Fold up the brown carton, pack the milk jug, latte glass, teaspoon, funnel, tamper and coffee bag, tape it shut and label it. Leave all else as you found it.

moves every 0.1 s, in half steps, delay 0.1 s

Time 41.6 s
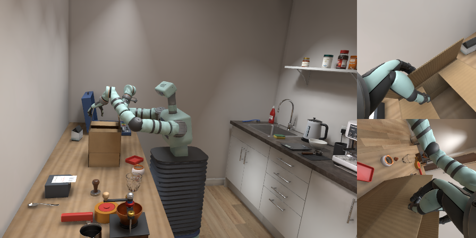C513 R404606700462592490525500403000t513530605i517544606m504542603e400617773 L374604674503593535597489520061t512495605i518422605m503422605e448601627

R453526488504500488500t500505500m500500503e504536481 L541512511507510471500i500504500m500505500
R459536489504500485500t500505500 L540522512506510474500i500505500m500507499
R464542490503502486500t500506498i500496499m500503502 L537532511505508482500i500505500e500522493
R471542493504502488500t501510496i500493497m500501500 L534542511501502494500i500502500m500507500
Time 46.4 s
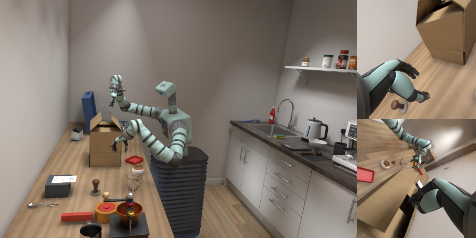C513 R388592706480598495525500403000t509538601i521540605m502543606e401604775 L431643605501598519600501490048t513491604i518430605m503431605e512643593

Ri499500500 L542562437478504503500e537554523
L541562440474504501500e533554526
Ri498499500 L535554449476504500500e524546525
Rt498499500 L520530472
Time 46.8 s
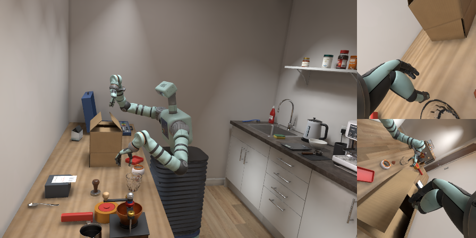C513 R388592706480598495525500403000t509538601i520540605m502543606e401604775 L440657591500600502599501487048t513491604i518430605m503431605e520655599

hold
hold
hold
hold
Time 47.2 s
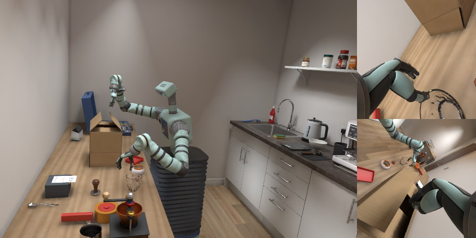C513 R388592706480598495524500403000t509538601i519540605m502543606e401604775 L440658590500600501599500487048t513491604i518430605m503431605e521656599

hold
Ri499499499 L499496503498500501500
hold
R502498506
Ri500499500
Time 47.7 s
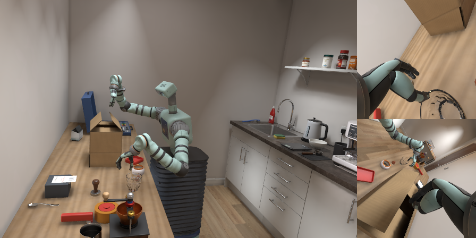C513 R388592706480598495524500403000t508538601i518539604m502543606e401604775 L440658590500600500599500487048t513491604i518430605m503431605e520656599

hold
hold
B499503497
B496509491
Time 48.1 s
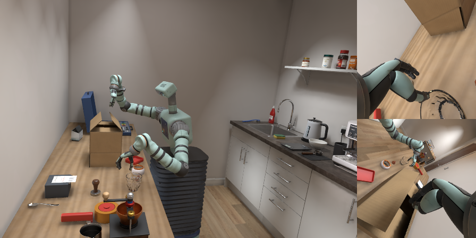C513 R388592707480598495524500403000t508538601i518540605m502543606e401604775 L440658590500600500599500487048t513491604i518430605m503431605e520656599

R504496499 B492517484
B489525477
B487533469
B484541462
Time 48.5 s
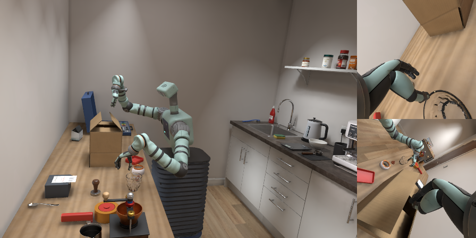C513 R394592708480598496519500402000t508538601i518539605m502543606e412604774 L438658588500600500598500481048t513491604i518430605m503431605e519656590

B481547457
B479552452
B478556448
B478559445
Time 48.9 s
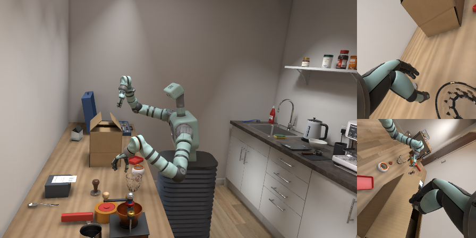C513 R407592706479598499505500400000t508538601i518539605m502543606e436604769 L434658581500600500594500467048t513491604i518430605m503431605e514656572

B477561443
B476563441
B476563442
B476562443
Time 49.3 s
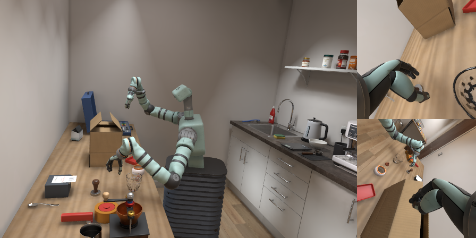C513 R422592702479598503487500401000t508538601i518539605m502543606e462604759 L427658574500600500587500451048t513491604i518430605m503431605e503656551

B477560445
B478556447
B480551452
B482546457
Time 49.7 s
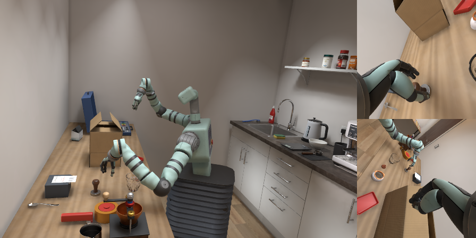C513 R435591695480598506472500404000t508538601i518539605m502543606e480604749 L420658569500600500579500438048t513491604i518430605m503431605e494656537

B484540462
B486533469
B489526476
B493518483
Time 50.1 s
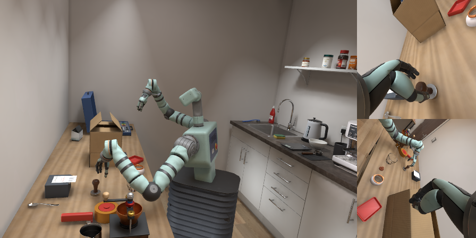C513 R445592689481598509460500408000t508538601i518539605m502543606e498604736 L414658566500600500570500429048t513491604i518430605m503431605e482656524

B496510491
hold
hold
hold
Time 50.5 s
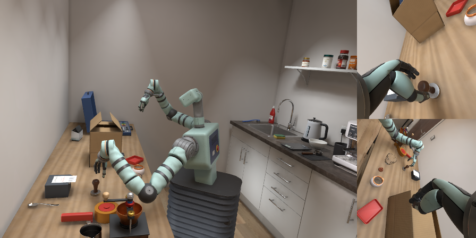C513 R446592688481598509458500409000t508538601i518539605m502543606e500604734 L413658565500600500568500427048t513491604i518430605m503431605e481656522

hold
hold
hold
hold
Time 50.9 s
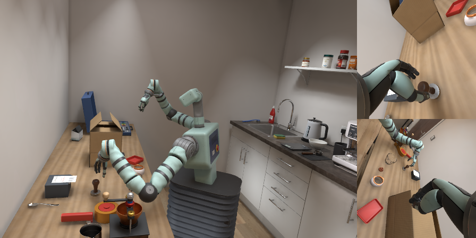C513 R446592688481598509458500409000t508538601i518539605m502543606e499604734 L413658565500600500568500427048t513491604i518430605m503431605e481656522

hold
L502488464500510500500
L504480425500520500500
L504486410500522500500e511482480
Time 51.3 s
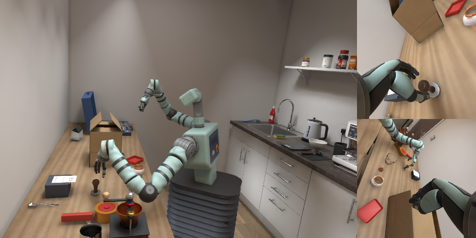C513 R446592689481598509458500409000t508538601i518539605m502543606e499604734 L413657560500600500564500423048t513491604i518430605m503431605e483653519

L503494408500522500500e508486487
L503498408498522501500e504482485
L504500410497522499500e501476484
L504502410497522499500e495472486
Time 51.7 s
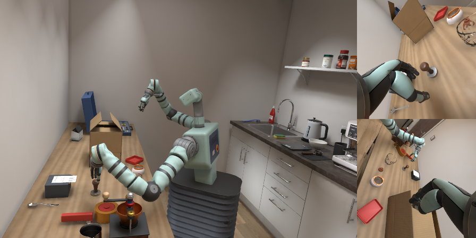C513 R447592688481598509458500409000t508538601i518539605m502543606e499604734 L413656541499600501552501415048t513491604i518430605m503431605e485651517

L504500407497522499500e492466488
L503500406497522499500
L503500408498520501500
L503500420498518501500
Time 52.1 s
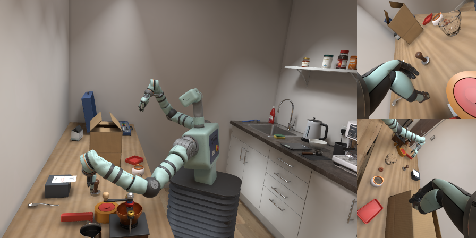C513 R446592688481598509458500409000t508538601i518539605m502543606e499604734 L414657518500600501535501406048t513491604i518430605m503431605e483641513

L504500434497516499500
Rm501497498 L503498452497512499500
L503496469497508499500
L504496485e491480501
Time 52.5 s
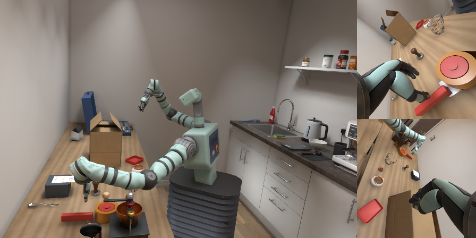C513 R446592688481598509458500409000t508538601i518539605m502543606e499604734 L414658506500600502525502403048t513491604i518430605m503431605e479634513

hold
Rm500498499 L504496499
Rt499499500
L501500502
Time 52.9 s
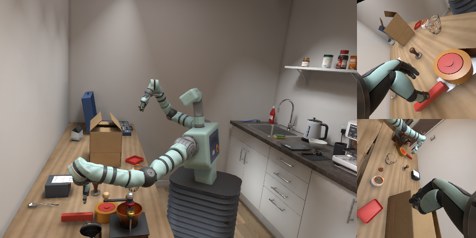C513 R447592688481598509458500409000t508538601i518539605m503543606e500604734 L414658503500600500523500403048t513491604i518430605m503431605e479631513

L502522499500500493500
L503546498503498486500
L503556498
L504554499501500497500
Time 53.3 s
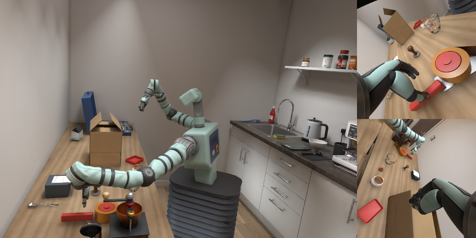C513 R446592688481598509458500409000t508537601i518539605m502543606e499604734 L414665503506600502524500403048t513491604i518430605m503431605e476634515

L504530499
hold
hold
hold
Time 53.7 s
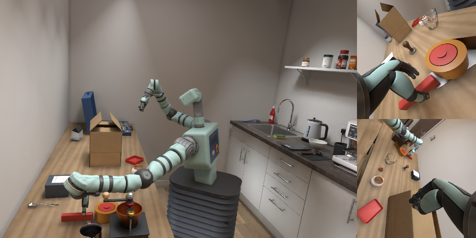C513 R446592688481598509458500409000t508537601i518539605m502543606e500604734 L414672502507600502524500403048t513491604i518430605m503431605e475635516

L504496502
hold
L504508502
L503530505
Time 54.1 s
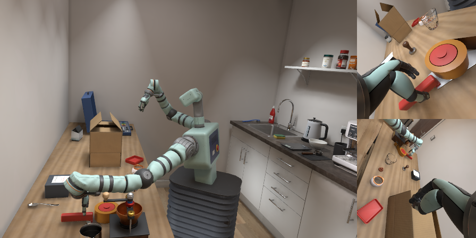C513 R446592688481598509458500409000t508537601i518539605m502543606e500604734 L414673502507600502524500403048t513491604i518430605m503431605e475636516

L503542505
L502542503
L502534503
L502526503
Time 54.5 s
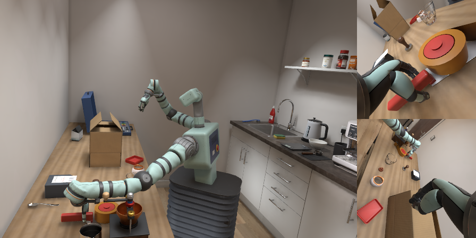C513 R446592688481598509458500409000t508537601i518539605m502543606e500604734 L414682503507600502524500403048t513491604i518430605m503431605e474640519

L504518502
L504506502
hold
hold
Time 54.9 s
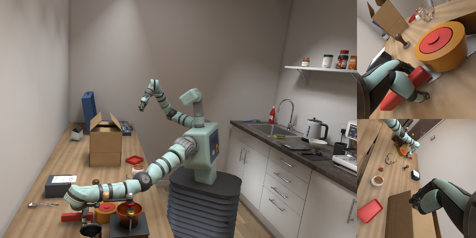C513 R446592688481598509458500409000t508537601i518539605m502543606e500604734 L414685503507600502524500403048t513491604i518430605m503431605e474641519

Lt500494500i500505500m500505500
hold
Li500505500
Lt500496500i500505500m500505500
Lt500496500i500505500
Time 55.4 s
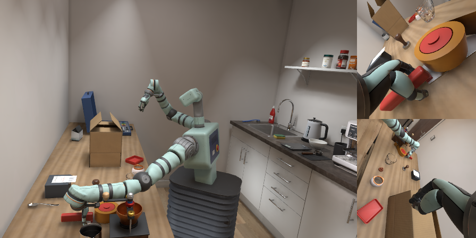C513 R446592688481598509458500409000t508537601i518539605m502543606e500604734 L414685503507600502524500403036t513485604i518436605m503436605e474641519

Li500506500m500505500
Lt500496500i500506500m500504500
Lt500496500i500506500m500504500
Lt500496500i500506500m500504500
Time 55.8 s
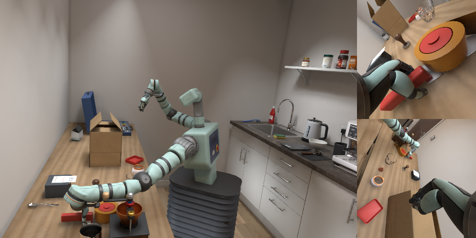C513 R446592688481598509458500409000t508537601i518539605m502543606e500604734 L414685503507600502524500403025t513481604i518444606m503441605e474641519

Lt500496500i500506500m500504500
Lt500496500i500506500m500504500
Lt500496500i500501499m500504500
Lt499500500m500505500
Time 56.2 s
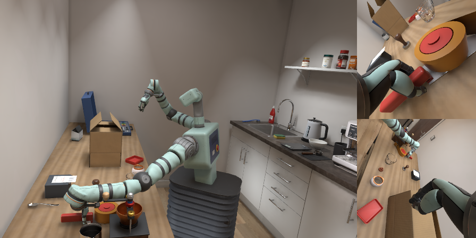C513 R446592688481598509458500409000t508537601i518539605m502543606e500604734 L414685503507600502524500403018t513477605i518448606m503446605e474641519

Lm500505500
L504496502t500501500m500505500
Lt500499500i500499500m500501500
L504498502t501483495i499509497m500504498
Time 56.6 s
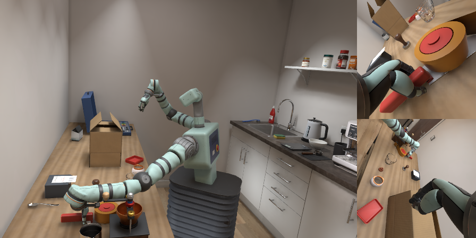C513 R446592689481598509458500409000t508537601i518539605m502543606e500604734 L414685503507600502524500403017t513478605i518447605m503450605e474641519

Lt503468486i499518492m501508495
Lt505461478i499524488m501512493
Lt505469482i499523488
Lt503481490i499520490m500506498
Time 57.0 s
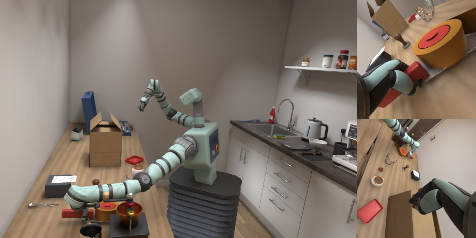C513 R446592688481598509458500409000t508537601i518539605m502543606e500604734 L414686503507600502524500403000t514460599i518454602m504458601e474641519

Lt503482490i499521489m500505498
Lt503480489i498522489m500506498
L504496502t503478487m500507497
hold
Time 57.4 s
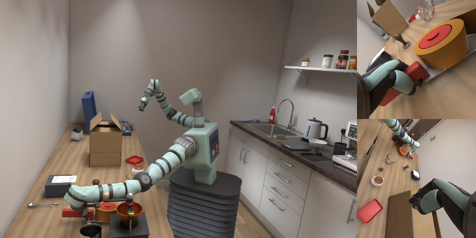C513 R446592688481598509458500409000t508537601i518539605m502543606e500604734 L414686503507600502524500403000t513461600i518454603m505459601e474641519

Lt503477487i498523488m499507496
hold
hold
Lt499503499i499513492m498509491
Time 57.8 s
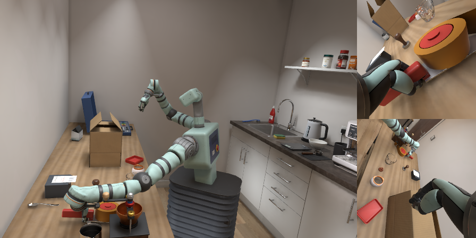C513 R446592688481598509458500409000t508537601i518539605m502543606e500604734 L414686503507600502524500403000t514462600i518455603m506460601e474641519

Lt498518500m498510491
Lt499516499m499508492
Lm500503497
Lt500505499i500506496m500502498
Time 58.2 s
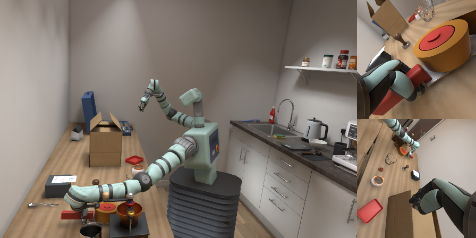C513 R446592688481598509458500409000t508537601i518539605m502543606e500604734 L414686503507600502524500403000t513478600i516466596m504469593e474641519

Rt499499500 Lt499504501i500505496
Lt500498502i500506495
Lt500495501i500506494
Lt500494500i500505494
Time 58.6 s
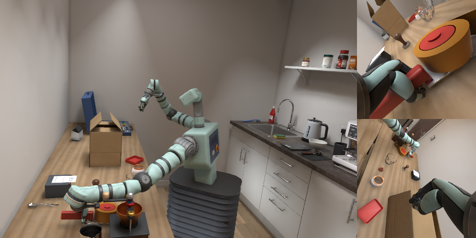C513 R446592688481598509458500409000t508537601i518539604m502543606e500604734 L414686503507600502524500403000t513479601i517471592m504470591e474641519

Lt501492500i500506494
Lt502487498i500506494
Lt503484496i500507493
Lt504482494i500507492
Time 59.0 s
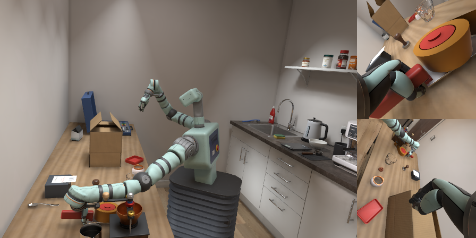C513 R446592688481598509458500409000t508537601i518539604m502543606e500604734 L414686503507600502524500403000t513476602i517471591m504470591e474641519

Li500508491
L506494501i500508491
L507492503
hold
hold
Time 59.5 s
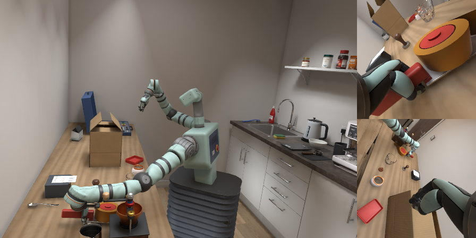C513 R446592688481598509458500409000t508537601i518539604m502543606e500604734 L415686503507600502524500403000t513475602i517470589m504470591e474642519

hold
Lt499508500i499504493m501504492
Lt499509501m500508488
Lt499509501m500507488
Lt500506500i499502496m500504489
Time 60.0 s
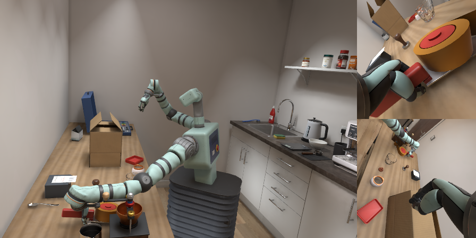C513 R446592688481598509458500409000t508537601i518539604m502543606e500604734 L415686503507600502524500403000t512481602i516473584m504476582e474642519

Lt500503500i499502496m500501492
Lt500500499i499502496m501501492
Lt499494498i499501496m501501491
hold
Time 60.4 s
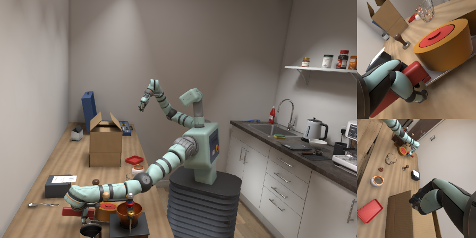C513 R446592688481598509458500409000t508537601i518539604m502543606e500604734 L415686503507600502524500403000t512485602i515474580m505477573e474642519

Lm500498494
Lm499498494
hold
Lm499499493
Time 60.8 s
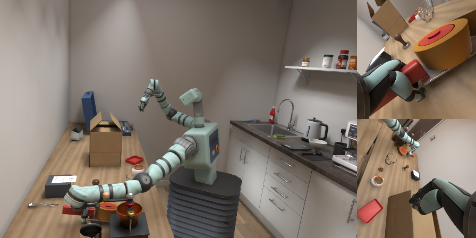C513 R446592688481598509458500409000t508537601i518539604m502543606e500604734 L415686503507600502524500403000t512480600i515475578m504476569e474642519

Lt495501502i501500494m500498494
Lt491498501m500499493
Lt493497501i501500494
Lt498496500i501500494
Lt502498500i501500493
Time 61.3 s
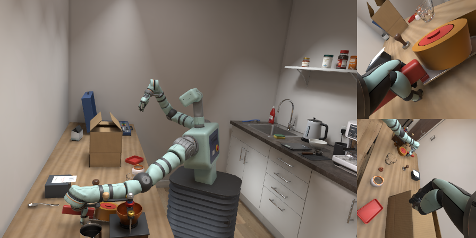C513 R446592688481598509458500409000t508537601i518539604m502543606e500604734 L415686503507600502524500403000t504478602i516474573m504475569e474642519

Lt503499500i501500492m500499493
Li501501492
hold
hold
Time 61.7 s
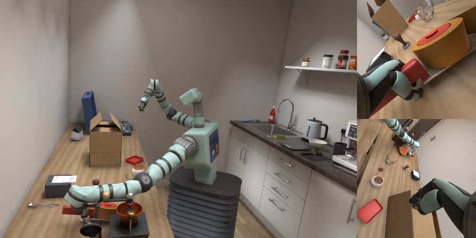C513 R446592688481598509458500409000t508537601i518539604m502543606e500604734 L415686503506600502524500403000t507477602i517474570m504475568e475642519

hold
Rt499500500 L504470502
L504444502
L504426502500498500500
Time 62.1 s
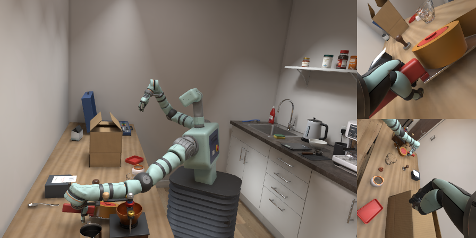C513 R446592688481598509458500409000t508537601i518539604m502543606e500604734 L414680503506600502524500403000t507477602i517475570m504475566e476640518

L505414504
L505406514
L506406527500500500500t500499500
L506416547499500506500
